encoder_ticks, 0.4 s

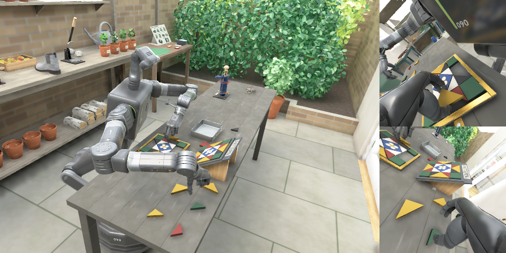R joints 112 82 -96 83 123 -78 -61, 463 -464 88, 0 0 -100, 50 87 0, 49, tips 15 15 125, 24 79 126, 6 79 125, -10 40 66, -21 39 59. L joints 89 34 -79 131 97 -57 -16, 273 -22 49, -4 -10 -99, 33 94 -11, 37, tips 15 -20 124, 24 -71 125, 7 -71 125, -10 -43 56, -22 -42 51. Torso joints 182. Base. Camera 480 -1271 823, -7 87 -48, 99 12 7
3324,2984,961,2988,3445,1155,1352,49,15,15,125,24,79,126,6,79,125,-10,40,66,-21,39,59,3061,2431,1144,3535,3156,1394,1870,37,15,-20,124,24,-71,125,7,-71,125,-10,-43,56,-22,-42,51,182,0,0,2048

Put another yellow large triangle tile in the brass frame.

3323,2983,961,2988,3444,1157,1353,49,15,14,124,24,80,126,6,79,125,-10,40,66,-21,39,59,3060,2432,1144,3533,3158,1394,1866,22,16,-35,121,23,-64,124,6,-63,122,-10,-42,57,-21,-42,51,183,6,9,2059
